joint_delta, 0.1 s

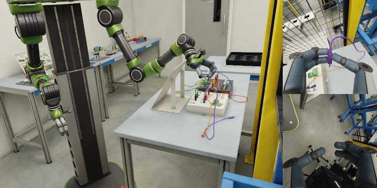R joints 1 -43 135 0 -99 -1, 260 -226 914, 54 1 -84, 84 0 54, 20, tips 0 -19 129, 12 18 130, -12 18 131. L joints 33 19 110 40 -96 59, 637 472 1156, 71 37 -60, 20 -92 -33, 5, tips 0 12 129, 12 -10 130, -12 -11 131. Torso joints 724. Base. Camera 1339 -437 1505, -78 51 -36, 57 82 -7

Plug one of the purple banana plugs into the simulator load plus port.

R484497503500501517501t500500500i500501500m500500500 L507500498508500497495t500496498i500504498m500504498 B485537535
